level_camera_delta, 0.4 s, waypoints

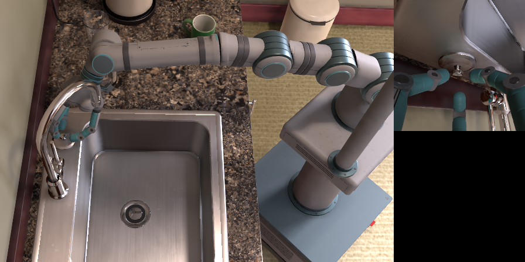R -274 1316 745, -43 78 -46, 37 -31 -87, 37, tips 0 -29 179, 24 14 179, -25 14 179. Camera 2274, 6 86 50, 100 -7 0

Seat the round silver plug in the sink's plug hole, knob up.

R493513497500500501488t500506500i495496500m505497500
